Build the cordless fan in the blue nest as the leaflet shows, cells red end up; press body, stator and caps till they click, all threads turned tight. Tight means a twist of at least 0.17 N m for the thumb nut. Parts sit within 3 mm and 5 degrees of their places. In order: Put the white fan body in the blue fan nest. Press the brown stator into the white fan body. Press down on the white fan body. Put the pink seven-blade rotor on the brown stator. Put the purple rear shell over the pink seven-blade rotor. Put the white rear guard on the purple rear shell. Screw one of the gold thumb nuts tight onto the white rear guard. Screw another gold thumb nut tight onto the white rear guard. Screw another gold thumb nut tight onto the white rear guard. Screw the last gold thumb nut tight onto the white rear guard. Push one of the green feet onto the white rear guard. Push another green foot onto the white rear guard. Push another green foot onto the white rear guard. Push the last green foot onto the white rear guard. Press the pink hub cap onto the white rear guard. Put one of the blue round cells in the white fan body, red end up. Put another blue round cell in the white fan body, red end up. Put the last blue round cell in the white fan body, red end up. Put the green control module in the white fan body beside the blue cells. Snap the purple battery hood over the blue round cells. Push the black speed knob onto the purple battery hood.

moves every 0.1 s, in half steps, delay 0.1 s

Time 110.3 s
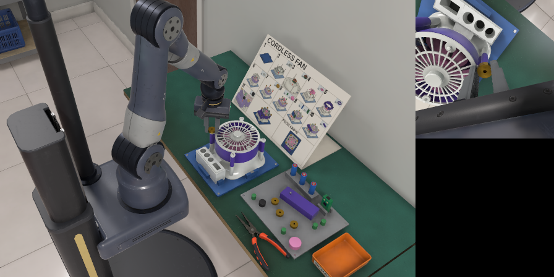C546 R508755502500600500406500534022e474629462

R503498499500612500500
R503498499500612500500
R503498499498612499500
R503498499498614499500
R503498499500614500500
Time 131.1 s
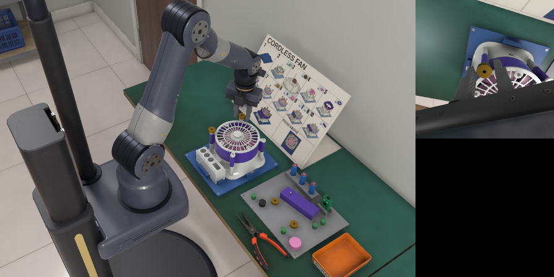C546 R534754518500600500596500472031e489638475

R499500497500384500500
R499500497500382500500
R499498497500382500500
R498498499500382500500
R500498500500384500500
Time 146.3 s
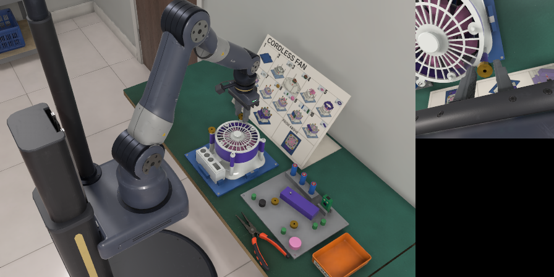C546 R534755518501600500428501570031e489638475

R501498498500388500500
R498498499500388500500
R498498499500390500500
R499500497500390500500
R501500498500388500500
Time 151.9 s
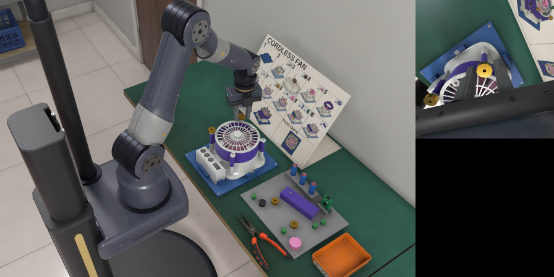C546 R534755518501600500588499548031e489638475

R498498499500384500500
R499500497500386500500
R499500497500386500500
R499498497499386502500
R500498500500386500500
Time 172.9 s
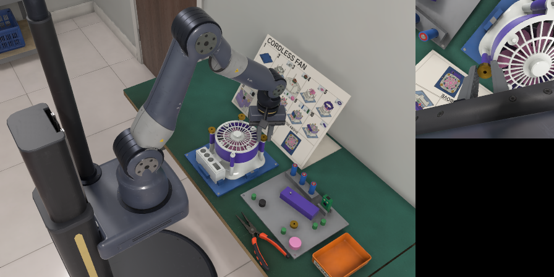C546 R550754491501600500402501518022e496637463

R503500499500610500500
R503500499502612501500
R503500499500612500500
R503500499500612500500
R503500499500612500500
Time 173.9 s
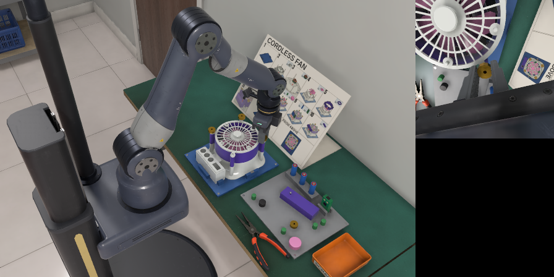C546 R550755492500600500566500575022e496637463

R502498497500612500500
R503498495500614500500
R502498494500612500500
R501500496500612500500
R501498496500612500500
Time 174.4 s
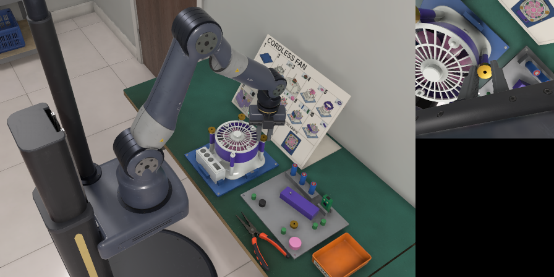C546 R550755492501600500598499479022e496637463

R501498496499604502500
R499498494499564502500
hold
R499498494500504500500
R499498494500500500500
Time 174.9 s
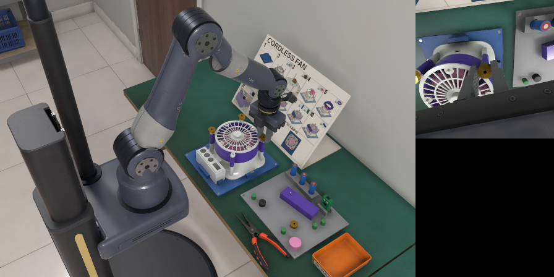C546 R551755492501600500568500427022e496637463

hold
R499498497500500500500
hold
hold
hold
R498498499500500500500
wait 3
R499498497500500500510
R499498497500500500509
hold
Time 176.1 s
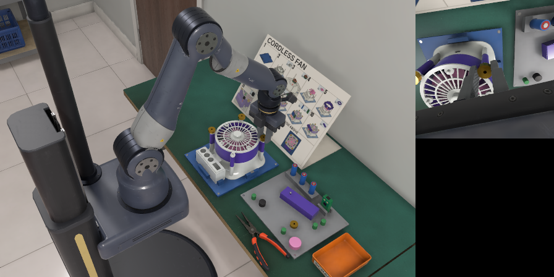C546 R551755492501600500567500426028e496637463

R500500500
hold
R498500499500468500500
R498498496500422500500
R498498496500396500500
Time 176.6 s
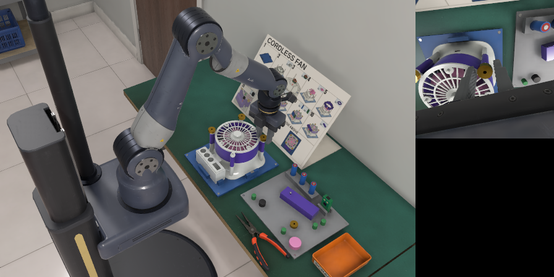C546 R550755492501600500579500439031e496637463

R499498497500390500500
R501500498500388500500
R501500498500388500500
R498500499502388501500
R498498499502388501500
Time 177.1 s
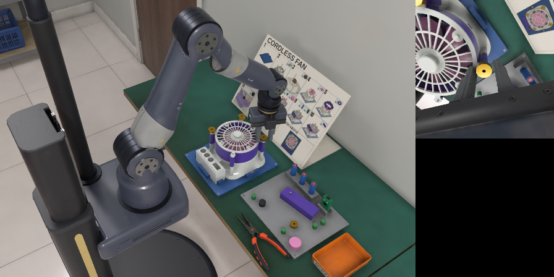C546 R551755492501600500593500538031e496637463

R498498499501388498500
R500498500501388498500
R500500500500388500500
R499500497500388500500
R499498497500388500500
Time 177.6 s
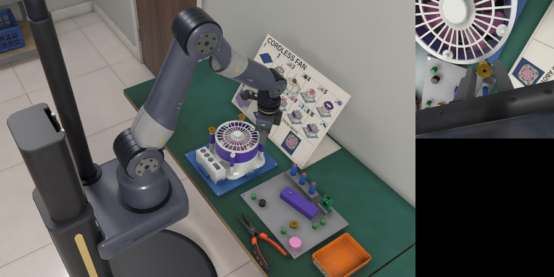C546 R551755492501600500513500599031e496637463

R498498499500388500500
R500500500500388500500
R500500500500386500500
R499498497500388500500
R499498497500388500500
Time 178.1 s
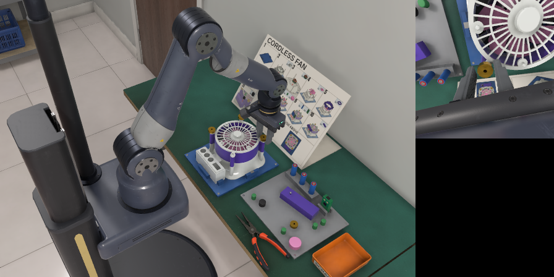C546 R551755492500600500419500559031e496637463

R498500499501390498500
R500500500501390498500
R498498499500388500500
R498498499500386500500
R500500500500390500500
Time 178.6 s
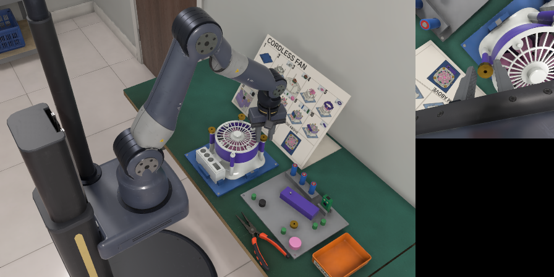C546 R550755492500600500409501459031e496637463

R501500498500388500500
R499498497500388500500
R498498499501388498469
R498500499501418498500
R498500499500462500500
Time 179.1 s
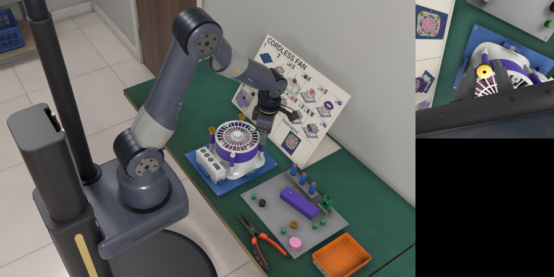C546 R551755492501600500488500401024e496637463

hold
hold
R499500497500530500500
R499500497500576500500
R499500497500604500500
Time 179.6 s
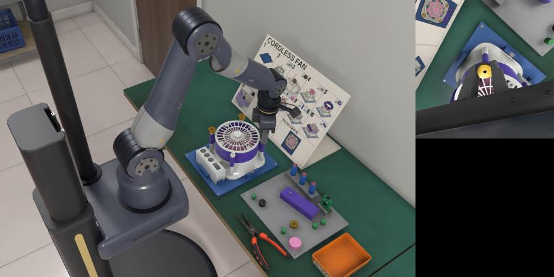C546 R551755492501600500481500402022e496637463

R499500497500612500500
R499500497500612500500
R499500497500612500500
R501500498500614500500
R501500498502612501500
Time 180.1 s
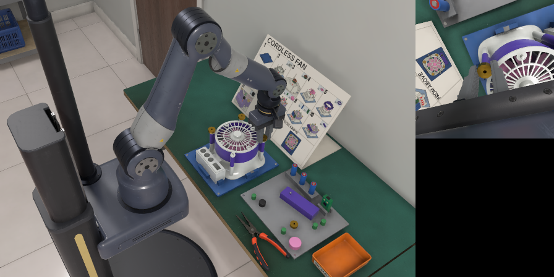C546 R550755492501600500405501468022e496637463

R501500498502612501500
R501500498500612500500
R501500498499612502500
R501500498499612502500
R501500498500614500500
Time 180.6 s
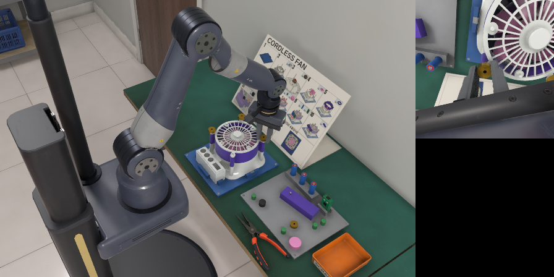C546 R550755492501600500425500566022e496637463

R501500498500614500500
R501500498500612500500
R502500497500612500500
R502500497500610500500
R502500497500612500500
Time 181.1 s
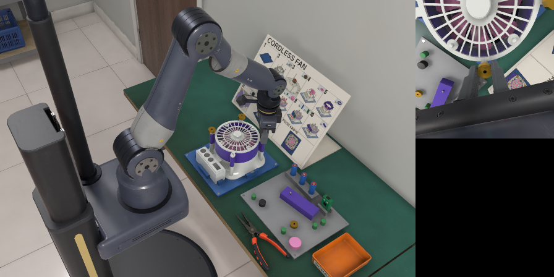C546 R550755492501600500521500598022e496637463

R502500497500612500500
R502498497500612500500
R502498497500612500500
R502498497500612500500
R501498496500612500500
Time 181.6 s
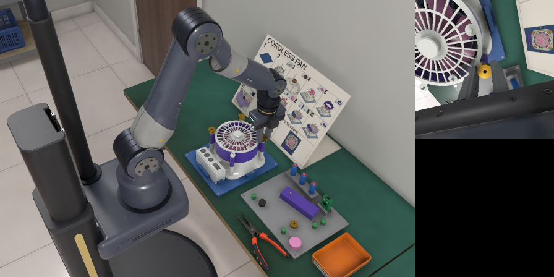C546 R550755492501600500596499529022e496637463

R501498496499612502500
R501498496499614502500
R501498496500614500500
R501498496500582500500
R500498496500536500500
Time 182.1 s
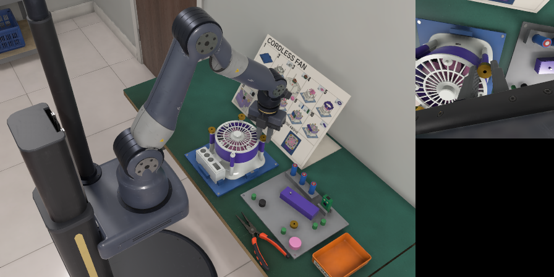C546 R550755492501600500574500433022e496637463

hold
hold
R499498497500500500500
hold
hold
hold
R498498499500500500500
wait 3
R499498497500500500510
R499498497500500500509
hold
hold
